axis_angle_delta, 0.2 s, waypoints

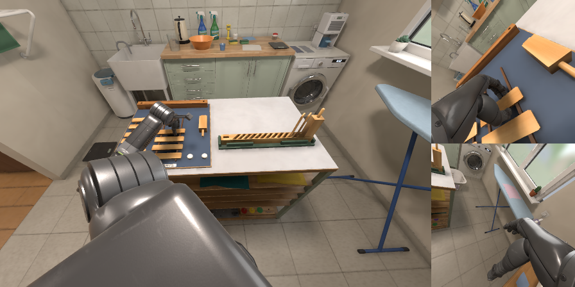R 315 -439 1194, 0 0 -100, 100 0 0, 96, tips 15 -12 123, 21 106 124, 4 106 125, -13 107 122, -28 104 102. L 266 627 878, -7 8 -99, -64 -77 -1, 27, tips 15 -25 123, 24 -67 125, 6 -67 125, -9 -40 62, -21 -39 56. Base. Head 48 48. Camera 51 59 1412, 43 50 -75, 74 -67 -1

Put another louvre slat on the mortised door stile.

right position: 0.0 0.0 0.0; rotation: 0.39 0.92 0.00 0.1; thumb: 0.0 0.0 0.0
left position: 0.9 -0.8 2.6; rotation: -0.78 -0.40 -0.48 3.1; gripper: 1.2; thumb: 0.2 -2.0 -0.6; index: -0.1 1.2 -0.3; middle: -0.1 1.1 -0.4; ring: 0.0 0.0 -0.3; little: 0.0 -0.1 -0.1
base: 0.0 0.0 0.0
head: -0.1 0.0
